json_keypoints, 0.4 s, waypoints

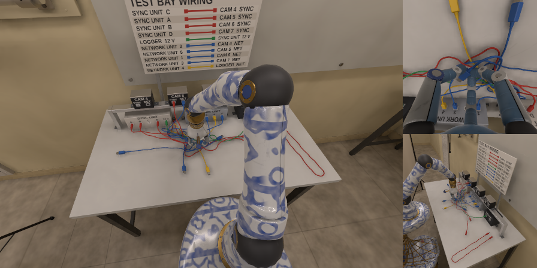R 499 85 876, 6 -6 -100, 55 84 -2, 7, tips 0 -16 146, 6 6 143, -6 8 144. Base. Head -8 50. Camera 16 141 1524, 64 -9 -77, -14 -99 0
{"arm": {"points": [491.6, 91.8, 995.5, 491.7, 73.2, 876.2, 506.6, 96.1, 875.7], "thumb": [0.0, -16.4, 146.1], "index": [6.0, 6.1, 143.3], "middle": [-5.9, 7.9, 144.4]}, "base": [0.0, 0.0, 0.000], "head": [-0.140, 0.872]}

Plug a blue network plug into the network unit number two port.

{"arm": {"points": [533.9, 66.7, 988.5, 556.3, 47.4, 871.4, 558.1, 74.4, 870.4], "thumb": [0.0, 4.3, 134.8], "index": [-12.6, -6.9, 128.5], "middle": [14.0, -8.1, 127.5]}, "base": [0.1, -0.1, 0.000]}
